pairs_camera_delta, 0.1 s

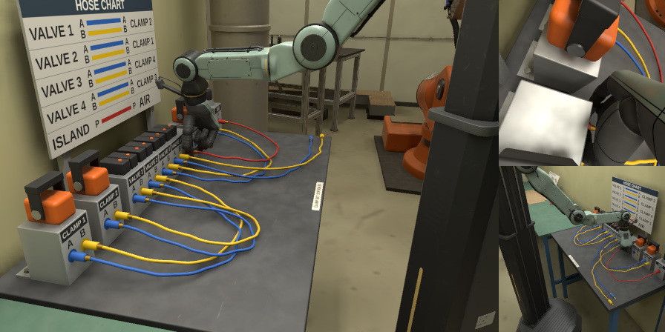R -170 -34 1160, -23 97 2, 46 9 88, 1, tips 18 43 128, 24 72 131, 8 54 76, -14 51 67. Base. Camera 462, 0 -92 -39

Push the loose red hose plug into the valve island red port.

position x=+0 y=+1 z=+0 grip=+5 thumb thumb_x=+2 thumb_y=-6 thumb_z=+0 index index_x=-1 index_y=+5 index_z=+0 middle middle_x=+0 middle_y=-1 middle_z=+2 ring ring_x=+0 ring_y=-1 ring_z=+2 | base forward=+0 left=+0 turn_left=+0.0
